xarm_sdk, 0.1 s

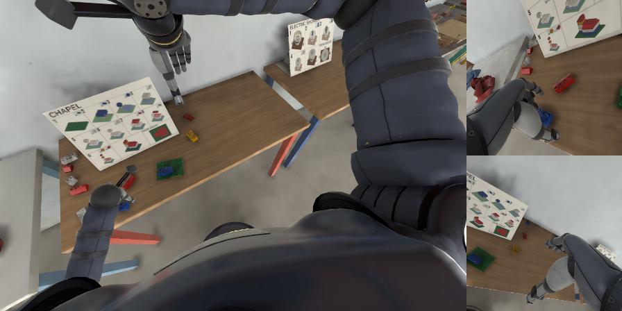R 471 14 470, 0 0 -100, 100 0 0, 96, tips 15 -12 123, 21 106 124, 4 106 125, -13 107 122, -28 104 102. L 415 362 66, 1 0 -100, -65 -76 -1, 55, tips 15 1 125, 15 -94 125, 6 -44 75, -10 -40 66, -22 -39 60. Base. Head -17 60. Camera 114 -19 705, 48 -15 -87, -29 -96 0
right.set_servo_cartesian([471.1, 13.5, 469.5, -180.0, 0.0, 90.0])
right.set_gripper_position(850)
right.move_thumb(14.9, -12.0, 123.1)
right.move_index(21.1, 105.6, 124.2)
right.move_middle(3.9, 106.3, 125.3)
right.move_ring(-12.6, 106.7, 121.6)
right.move_little(-28.2, 104.3, 102.2)
left.set_servo_cartesian([414.8, 361.6, 66.0, -179.6, -0.2, -40.7])
left.set_gripper_position(483)
left.move_thumb(15.1, 0.6, 124.6)
left.move_index(15.2, -94.1, 125.4)
left.move_middle(6.5, -43.6, 74.5)
left.move_ring(-9.7, -39.8, 65.6)
left.move_little(-21.6, -38.6, 59.7)
base.move(0.0, 0.0, 0.0)
head.move(-17.1, 60.1)

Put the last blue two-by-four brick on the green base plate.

right.set_servo_cartesian([471.2, 13.4, 469.4, -180.0, 0.0, 90.0])
left.set_servo_cartesian([410.4, 371.5, 64.8, -179.8, 0.3, -31.7])
left.set_gripper_position(480)
left.move_thumb(15.0, 0.0, 124.3)
left.move_middle(6.5, -43.7, 74.6)
left.move_ring(-9.8, -39.8, 65.6)
left.move_little(-21.2, -39.4, 59.2)
head.move(-17.0, 60.1)
